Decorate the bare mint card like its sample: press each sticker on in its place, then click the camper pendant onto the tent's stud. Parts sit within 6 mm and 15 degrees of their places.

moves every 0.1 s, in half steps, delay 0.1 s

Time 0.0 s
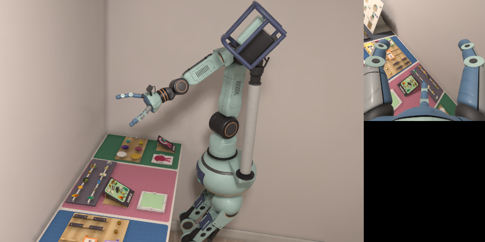C525 R457632541420541455455509589142t500418647i571541647m429541647e574571611

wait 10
B501502500
B504509500
B507517500
B510524500
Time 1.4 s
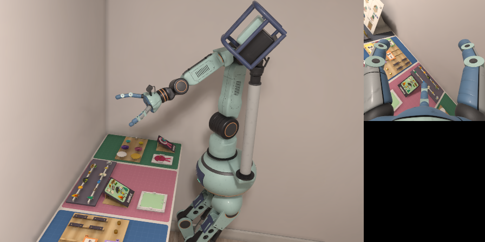C525 R456631539420540455455509589142t500418647i571541647m429541647e573571610

B512528500
B514530500
B513529500
B512526500
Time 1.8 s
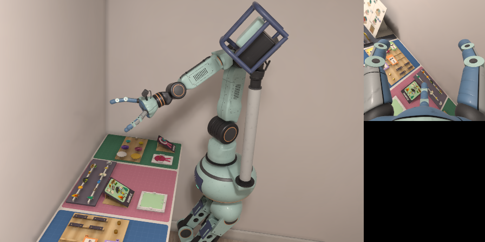C525 R453632525420541455455509589142t500418647i571541647m429541647e570571597

B509521500
B506513500
B502505500
hold
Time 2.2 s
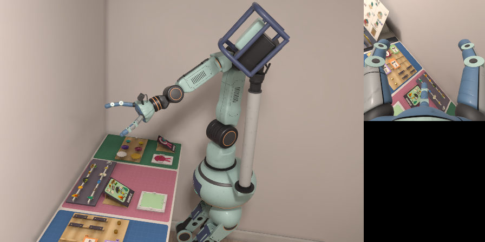C525 R451632516420541455455509589142t500418647i571541647m429541647e568571587

hold
hold
hold
hold
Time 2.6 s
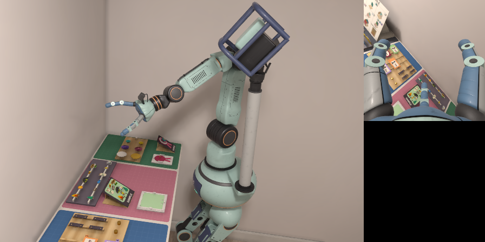C525 R451632517420541455455509589142t500418647i571541647m429541647e568571587

hold
hold
R492506499506498499500t500512500i490494500m510494500
R480514498512496499500
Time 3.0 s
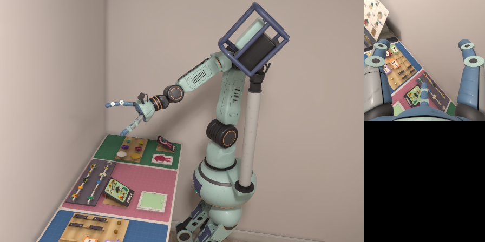C525 R451632517420541455454508589142t500418647i571541647m429541647e568571587

R466524499520492496500t500511500i491495500m509495500
R454534501526488495500t500507499i491495499m509495499
R446540504530488495500t500506500i491495500m509495500
R444544508531486493500t500505500i491495500m509495500
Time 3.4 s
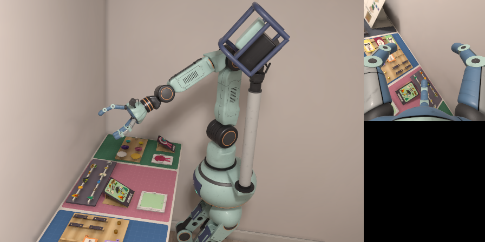C525 R443638516425550458449495586117t500433647i557533647m443533647e561571582

R445548516531484493500t500506500i490494500m510494500
R448550519531484493500t500507500i490494500m510494500
R448552523529486491500t500508500i490494500m510494500
R449556529531486491500t500508500i490494499m510494499
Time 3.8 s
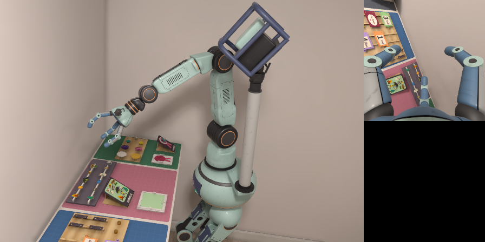C525 R431649520433564463438478575095t500440647i546526647m454526647e547573576

R451556533529484491500t500508500i490494495m510494495
R452556537529484489500t500508500i490494491m510494491
R454558543529484487500t500508500i488494487m512494487
R457560547529484487500t500511495i490494490m510494490
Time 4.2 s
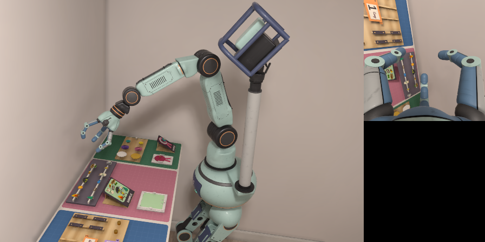C525 R420662528443577472427468561069t500450647i533519641m467519641e533578571

R459564552527484487500t500512492i492495494m508495494
R462564556527484485500t500512489i497498498m503498498
R466564560526482483500t500513490i497498500m503498500
R468564564524482483500t500510493i498499500m502499500
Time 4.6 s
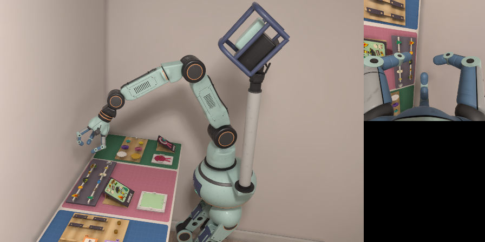C525 R411677540455588482417466544045t500465638i525514633m475514633e518585569

R471566571524482483500t500506499i497498499m503498499
R475566573524482481500i489494494m511494494
R481564572522484480500t500496501i500501500m500501500
R485560572520486482500t500499498i502501501m498501501
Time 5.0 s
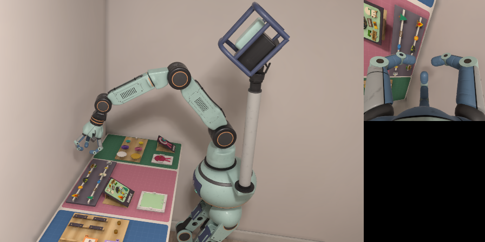C525 R406691556470595494407472525031t500472635i518510630m482510630e505595571

R492544555515488486500t500502498
R496528535509492491500
R498512516
R500504504502500500500
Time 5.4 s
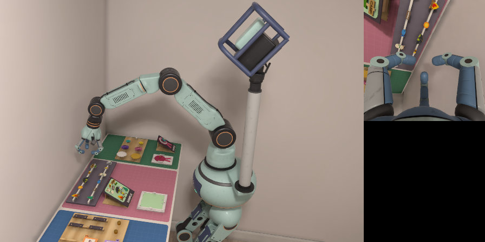C525 R404700567479598501403479515036t500473633i522513632m478513632e496603573

hold
hold
hold
R500510500500500498500e500512500
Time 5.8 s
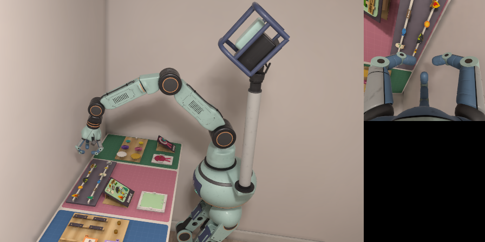C525 R404700567479598501403479515036t500474633i523513632m477513632e496603573

R502526500e502530500
R504540502e504548500
R504544500e506554499
R500548500e502554500
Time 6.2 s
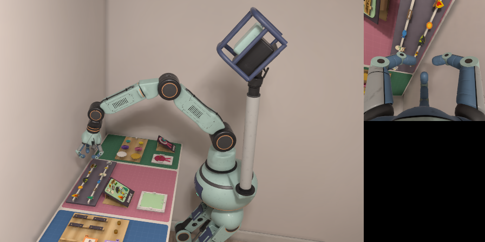C525 R405708567480598501403480515036t500474633i523513632m477513632e496609573

R498542498e502548500
R496540500e504546500
R498538500e502546500
R500536500e502544500
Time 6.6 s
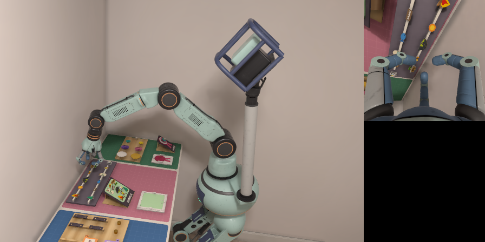C525 R405717567480598501403480515036t500474633i523513632m477513632e496620573

R498536500e502542500
R498538500e502540500
R498538500e502538500
R498536498e502538500
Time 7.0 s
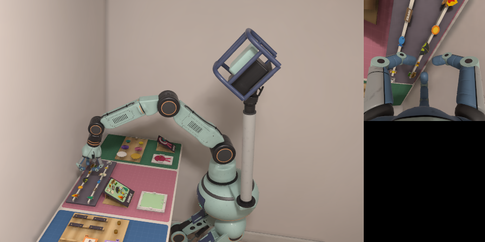C525 R404726567480598501403480515036t500474633i523513632m477513632e497630573

R500534500e502536500
R500526500e504532500
Re504516500
hold
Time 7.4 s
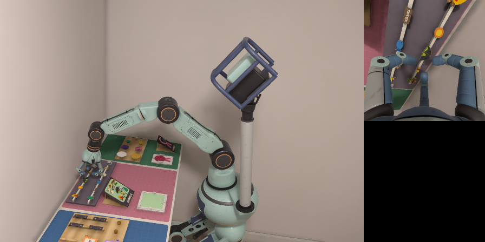C525 R404732567480598501403480515036t500474633i523513632m477513632e497638573

R500500500500500502500
hold
hold
R494506501499500494500
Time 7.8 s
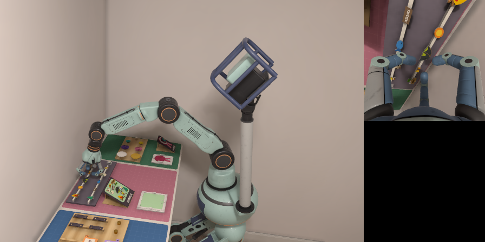C525 R404732567479598501403479515036t500474633i523513632m477513632e497638573

R490514501499500490500
R482526502500500484500
R476530500500500478500
R480528500500500480500
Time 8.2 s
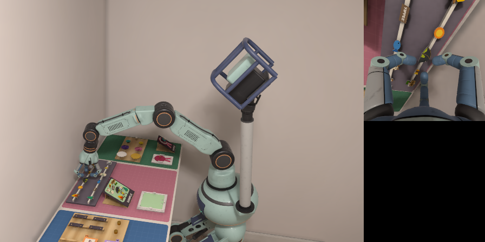C525 R402735567489599501402489516036t500474633i523513632m477513632e493645573

R488520501499500488500
R496510500499500494500
hold
hold
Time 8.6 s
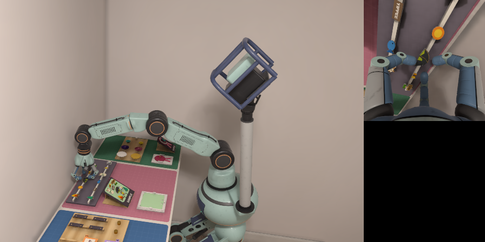C525 R400739567497600501401497516036t500474633i523513632m477513632e486657573

hold
R500510500500502502500
R500520500500504502500
R500522500
R500518500
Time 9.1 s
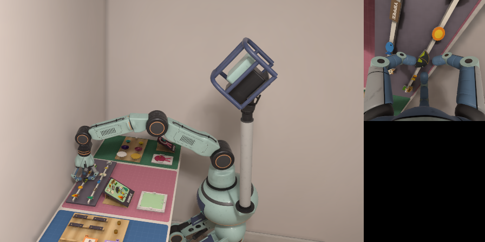C525 R400741567497600501402496517036t500474633i523513632m477513632e486657573

hold
R500502500
Rt500507500i496498500m504498500
hold
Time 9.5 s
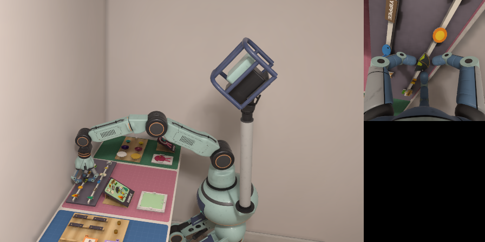C525 R400743567496600501402496517036t500474633i523513632m477513632e485658573

Ri496498500m504498500
Rt500501500i496498500m504498500
Rt500498499i496498500m504498500
Ri496498500m502499500
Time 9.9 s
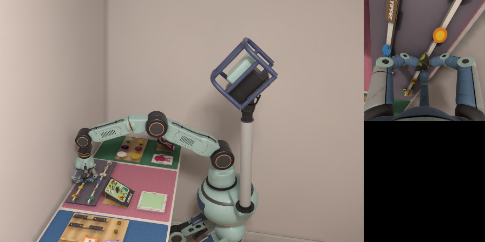C525 R400743567496600501402496517027t500479633i518511633m482511633e485658573

Ri498499500m500501500
Rt500502499i498499498m503499498
hold
hold
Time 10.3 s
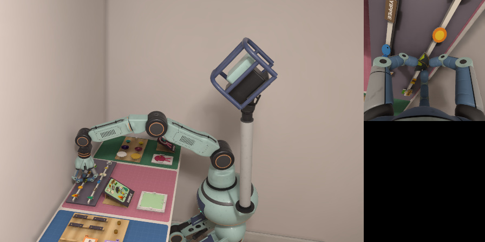C525 R400743567496600501402496517025t500478632i516510633m482510633e485658573

hold
hold
Rm502498499
hold
hold
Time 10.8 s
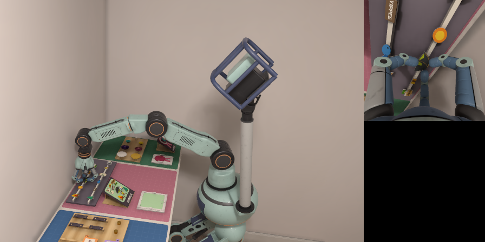C525 R400743567496600501402496517025t500478632i516510632m483510632e485658573

hold
R500498500
hold
R500494500
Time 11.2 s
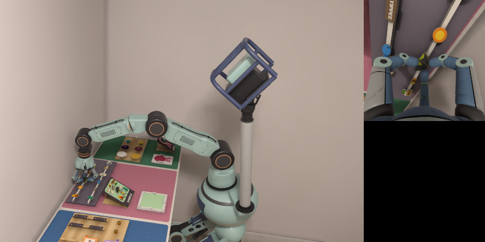C525 R400743567496600501402496517024t500478632i516510632m483510632e485658573

R500486500
R502472500500500502500
R508446497499500512500
R516424496496500522500
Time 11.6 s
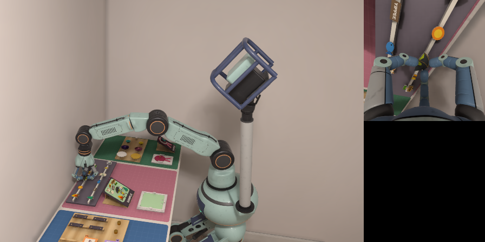C525 R400739567495600501402495517024t500478632i516510632m483510632e486656573

R535418492495500529500t500503499i500499500
R553432489495500533500
R569450483495500533500
R580468480495500533500
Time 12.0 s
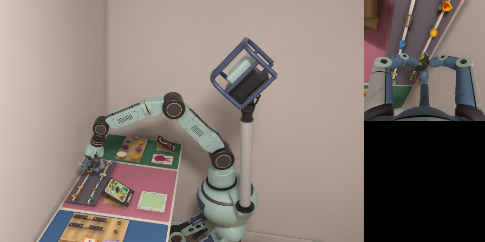C525 R408722565471596498406472518024t500479632i516510632m483510633e503632574

R590484479493500533500
R598496476491498531500
R602508473491498527500
R602516475492498519500
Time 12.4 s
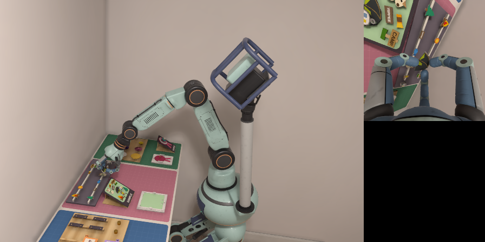C525 R428719559449585492415451520024t500479632i516510632m483510633e526614575

R602520473494498503500
R598522474497500486500
R590526473499500474500
R584526473502498466500
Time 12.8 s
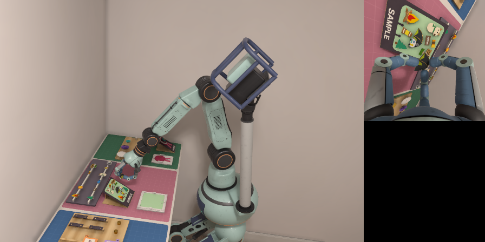C525 R449723554449585488415452521024t500479632i516510632m483510633e540608576

R582526475506498461500
R580528476506500461500
R582532475508500461500
R580536476510500461500
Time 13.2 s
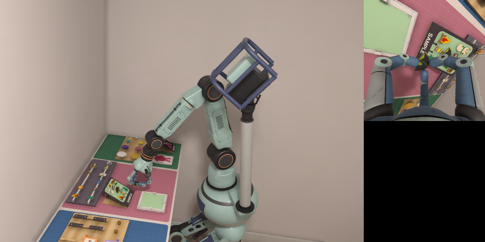C525 R468729549473596492405475519024t500479632i516510632m483510633e542607575

R580540476510500463500
R576540478511500467500
R557538484508500477500
R531530491
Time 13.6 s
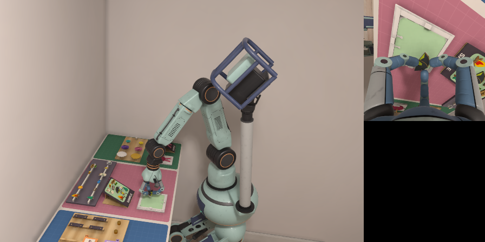C525 R486738544497600500402498518024t500479632i516510632m483510633e538609572

R514516497500500496500
hold
hold
hold
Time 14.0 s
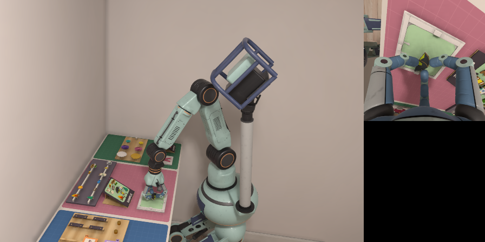C525 R489741543500600500402500518024t500479632i516510632m483510633e536610570

R498514498
R498526496500502500500
R498524498
R500516500t500501499m501499499
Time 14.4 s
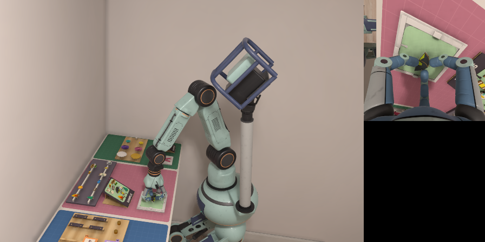C525 R488744543500600500402500519024t500479632i516510632m483510633e533612569

R502508500i500499500m501500500
Rt500499500i501501500m499501500
Rt500497500i503502500m497502500
Rt500496500i504502500m496502500
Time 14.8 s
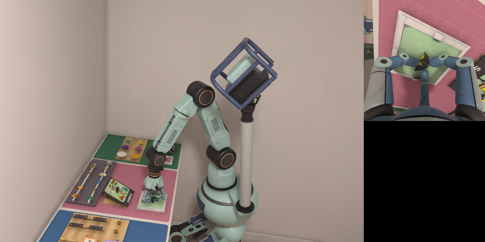C525 R489746543500600500402500519025t500479632i517510632m483511633e532612568

Ri504502500m496502500
hold
hold
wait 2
R498488500500500502500
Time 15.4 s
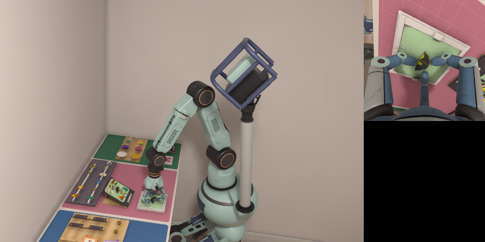C525 R489746543500600500402500519034t500475632i521512632m479513633e532612568

R494476501501500506500
R482482500503500514500
R474496499504500522500
R478506496504500520500
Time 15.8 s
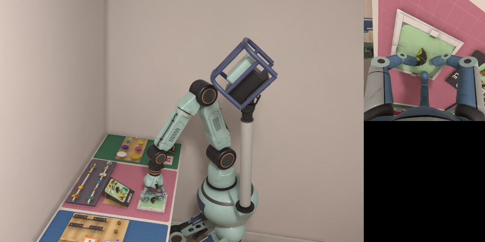C525 R486743543495600501402495519034t500475632i521512632m479513633e534611569

R488508497503500512500
R496506498501500506500
R500506500
hold
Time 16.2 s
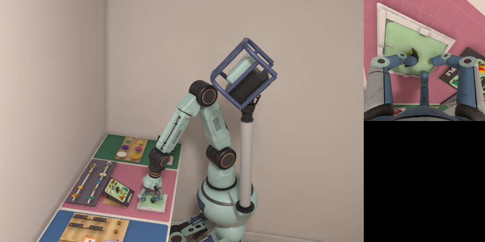C525 R483744543485599503403485519034t500475632i521512632m479513633e534611568

R502504500
R502504500
hold
R500504500t500500501
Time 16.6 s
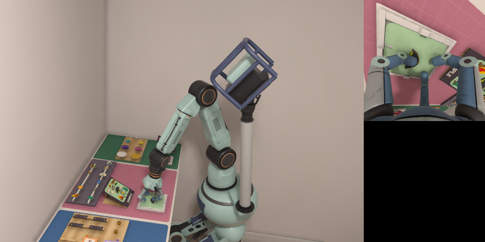C525 R483745543485599503403484519034t500475632i521512632m479513633e534611568

hold
hold
R500504500
Rt500499502
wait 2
R496492502t500498503
R492480503
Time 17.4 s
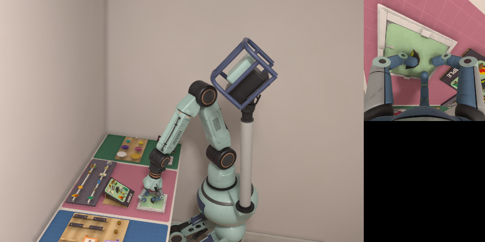C525 R483745543485599503403485519033t500476632i521512632m479513633e534611568

R486462505498500502500t500499501
R479446512497498506500t500500499
R459446530493496513500
R436452545492496519500t500495499i505503500m495502500
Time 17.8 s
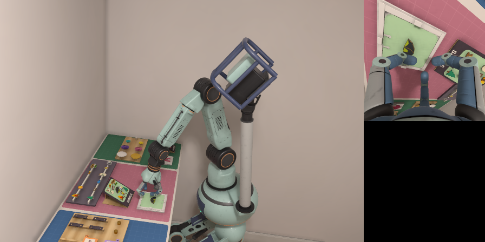C525 R479736545481598500403482518034t500475634i521512632m479513633e539609571

R423464554492496523500i506503500m495503500
R418476559493496525500
R418486559497498526500
R416490559499498528500
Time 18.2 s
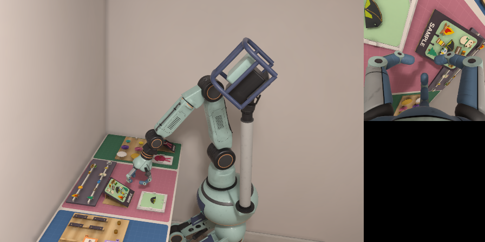C525 R462728557465594494407467517045t500470633i526515632m474515633e543607576

R416494559502498524500
R418498561506498517500
R416500559507498507500
R414502559510498495500
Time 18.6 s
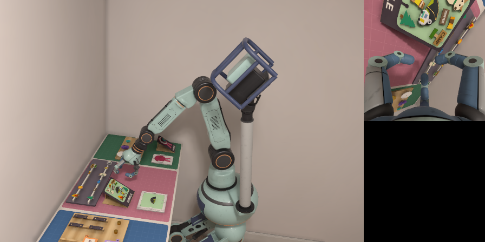C525 R443727569452588495413453514046t500469633i527515632m474516633e535610577

R414504559510498481500
R410506560509500473500
R411508557507498469500
R415512555505498469500
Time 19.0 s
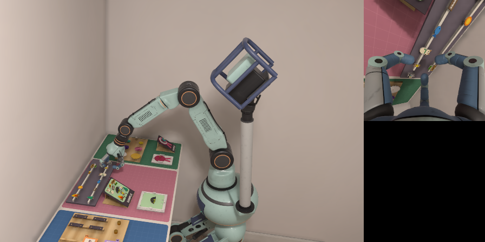C525 R424728582467594500406467510046t500469633i527515632m474516633e519618579

R421514552503498472500
R428518546501498474500
R436526541500498476500
R445534536500498480500
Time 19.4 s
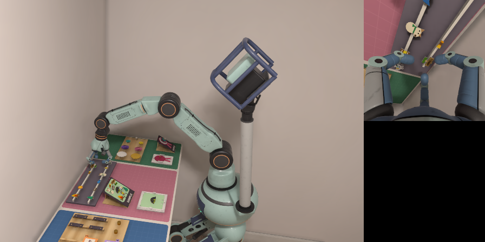C525 R408732593489599501401489508046t500469633i527515632m474516633e498636584

R466534522501498488500
R483530510
R492518503
hold
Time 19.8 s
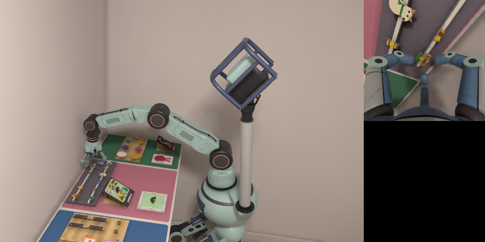C525 R402739598497600501400497507046t500469633i527515632m474516633e487653587

hold
hold
R502510500
R502520500
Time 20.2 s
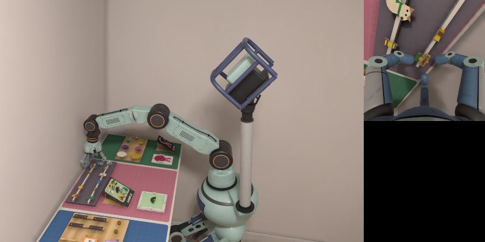C525 R402739598496600501400496507046t500469633i527515632m474516633e487654587

R500522500
R500518500
hold
R500502500
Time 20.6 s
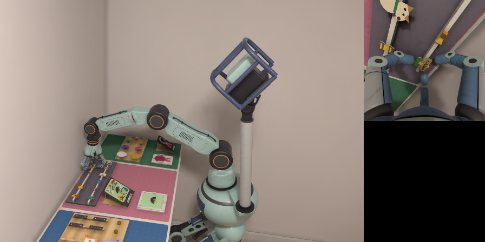C525 R402743598497600501400496507046t500469633i527515632m474516633e486655587

hold
Rt500503500i496498500m504497500
hold
Rt500505500i496498500m504497500
Rt500506500i496498500m504497500
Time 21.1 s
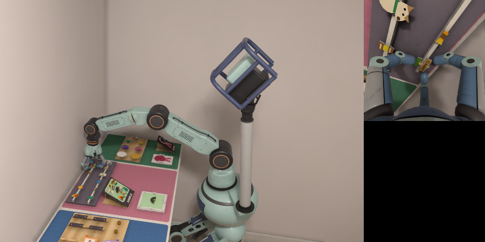C525 R402743598496600501400496507040t500472633i524514632m477514633e486655587

Ri496498500m504497500
Rt500499500i496498500m505498500
Ri496497500m500500499
Rt500501498i499499499m502499498
Ri498499499m503498498
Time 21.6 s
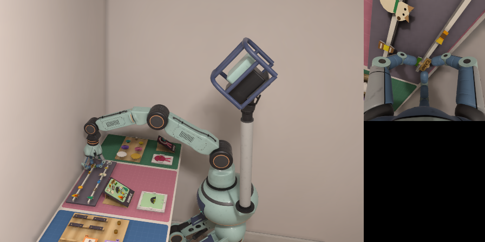C525 R402743598496600501400496507033t500474633i520512633m479512633e486655587

hold
hold
Rt500501500
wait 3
R500500500
R500498500
R500496500
R502486500
